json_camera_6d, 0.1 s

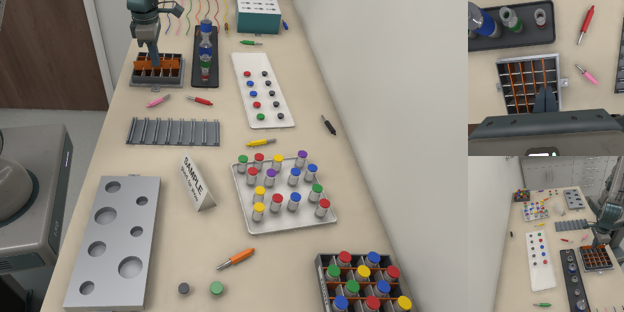R -224 -272 961, 2 68 73, 4 73 -68, 1. Camera 587, 7 -69 -72
{"arm": {"position": [-0.224, -0.272, 0.961], "rotation": [0.999, -0.043, 0.010, 0.038, 0.729, -0.684], "gripper": 0.001}}

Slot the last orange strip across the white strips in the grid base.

{"arm": {"position": [-0.230, -0.267, 0.965], "rotation": [0.999, -0.044, 0.010, 0.039, 0.729, -0.684], "gripper": 0.000}}
